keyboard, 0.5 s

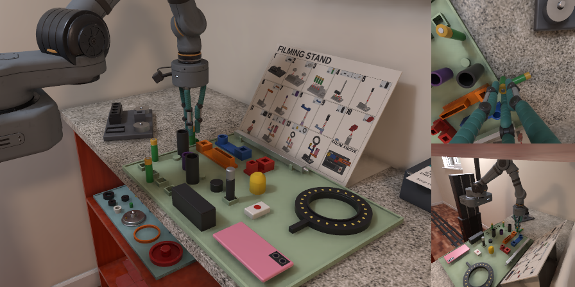R -72 449 1049, 0 100 0, -75 0 66, 17. Camera 1386, 0 43 90, 100 1 0

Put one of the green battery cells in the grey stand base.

> r26 x4
